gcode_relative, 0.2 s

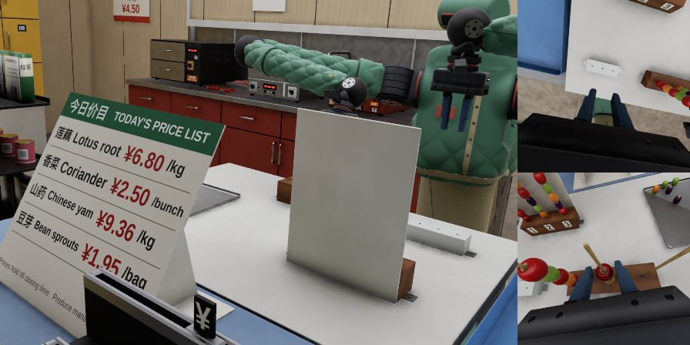R 687 -261 165, 70 -5 -71, -7 -100 0, 39. L 744 59 290, 0 0 -100, -16 -99 0, 28. Base. Camera 1923 207 476, -84 -46 -28, -49 87 5

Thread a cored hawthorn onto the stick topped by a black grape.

T1 G91 G1 X0.1 Y-0.7 Z0.4 A0.0 B0.0 C0.0 S47.5
